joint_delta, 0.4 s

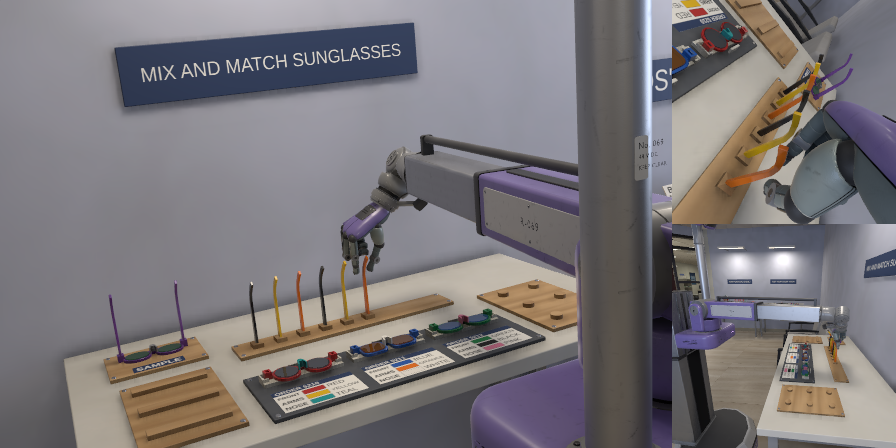R joints 8 90 305 38 -89 -103, 842 -1 112, 16 1 -99, -3 100 1, 4, tips 15 31 122, 16 64 122, 6 37 87, -8 31 78, -18 32 70. Torso joints 699. Base. Camera -443 560 534, 91 -36 -22, -39 -92 -10

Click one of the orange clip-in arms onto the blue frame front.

R500496500499503498496t500503500i501495499m501500500r499500500l500500500
